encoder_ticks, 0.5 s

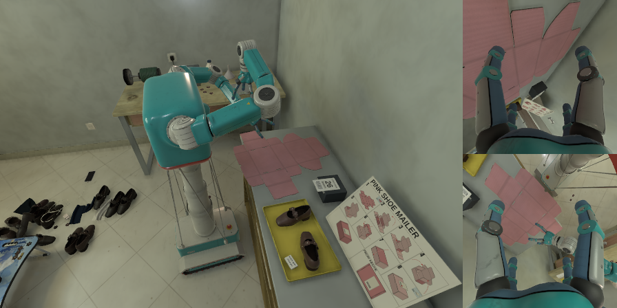R joints 100 25 -53 95 104 -110 4, 355 -6 1284, 0 0 -100, 0 100 0, 126, tips 0 -73 123, 72 0 123, 0 72 123, -72 0 123. L joints 57 51 -87 103 9 -30 -23, 514 132 942, 62 -48 -62, 66 75 8, 126, tips 0 73 123, 73 0 123, 0 -73 123, -73 0 123. Torso joints 582. Base. Camera 53 -998 1842, 14 73 -67, 97 -25 -6
3180,2338,1447,3127,3231,801,2096,126,0,-73,123,72,0,123,0,72,123,-72,0,123,2691,2626,1057,3225,2154,1704,1784,126,0,73,123,73,0,123,0,-73,123,-73,0,123,582,0,0,2048

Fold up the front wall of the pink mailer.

3191,2359,1405,3151,3236,839,2076,108,0,-61,123,60,0,123,0,60,123,-60,0,123,2706,2617,1044,3217,2174,1700,1778,122,0,68,123,68,0,123,0,-68,123,-68,0,123,582,0,0,2048
